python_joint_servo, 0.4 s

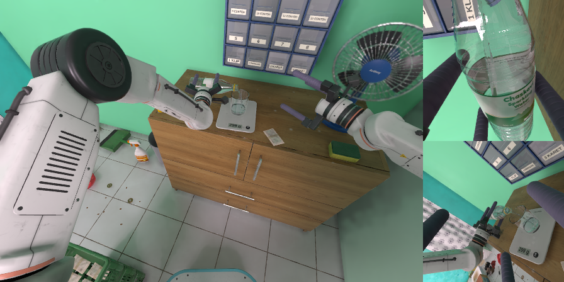R joints 154 92 22 126 -16 0 106, 639 -280 249, 82 57 -3, 57 -82 -6, 116. L joints 118 -5 23 85 -9 68 54, 864 3 138, 99 -13 -2, -3 -10 -99, 89. Torso joints 629. Camera 134 -4 583, 65 -1 -76, -1 -100 0
right.servo_j([2.694, 1.614, 0.388, 2.193, -0.284, 0.001, 1.845])
right.gripper.move(0.116)
left.servo_j([2.063, -0.085, 0.410, 1.491, -0.165, 1.185, 0.942])
left.gripper.move(0.089)
torso.move(0.629)

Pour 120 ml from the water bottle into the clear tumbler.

right.servo_j([2.693, 1.615, 0.390, 2.193, -0.284, 0.001, 1.844])
left.servo_j([2.076, -0.091, 0.404, 1.498, -0.158, 1.184, 0.924])
left.gripper.move(0.088)
